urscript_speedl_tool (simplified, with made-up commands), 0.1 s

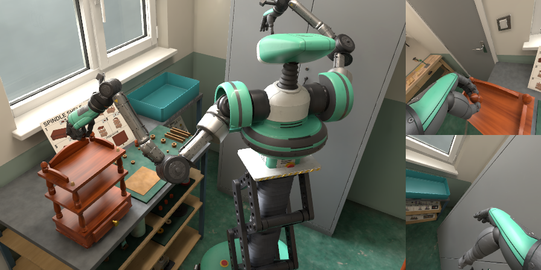R 335 541 1694, 0 100 0, -28 0 96, 96, tips 15 -12 123, 21 106 124, 4 106 125, -13 107 122, -28 104 102. L -390 680 966, -9 98 15, 93 3 36, 15, tips 15 -31 124, 24 -62 125, 6 -60 125, -10 -42 56, -22 -42 51. Base. Camera 1112, 2 57 82, 100 -3 0

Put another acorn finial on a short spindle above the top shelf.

right: speedl(in_tool([0.000, 0.000, 0.000, 0.00, 0.00, 0.00]), a=5)
right: rq_move(0)
right: set_thumb([0.000, 0.000, 0.000])
right: set_index([0.000, 0.000, 0.000])
right: set_middle([0.000, 0.000, 0.000])
right: set_ring([0.000, 0.000, 0.000])
right: set_little([0.000, 0.000, 0.000])
left: speedl(in_tool([-0.191, -0.121, 0.002, 0.09, -0.35, -0.57]), a=5)
left: rq_move(254)
left: set_thumb([0.000, 0.000, 0.000])
left: set_index([0.000, 0.000, 0.000])
left: set_middle([0.000, 0.000, 0.000])
left: set_ring([0.000, 0.000, 0.000])
left: set_little([0.000, 0.000, 0.000])
set_base([0.000, 0.000, 0.00])
